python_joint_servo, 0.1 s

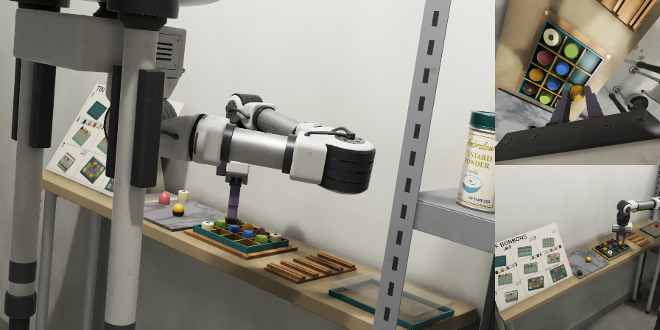R joints 60 87 -84 140 -87 96 -55, 545 53 79, 0 0 -100, -71 -71 0, 26. Torso joints 636. Camera -502 -987 440, 71 69 -17, 71 -70 12
arm.servo_j([1.047, 1.514, -1.463, 2.449, -1.523, 1.679, -0.953])
arm.gripper.move(0.026)
torso.move(0.636)

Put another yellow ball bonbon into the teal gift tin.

arm.servo_j([1.076, 1.499, -1.511, 2.451, -1.572, 1.665, -0.982])
arm.gripper.move(0.022)
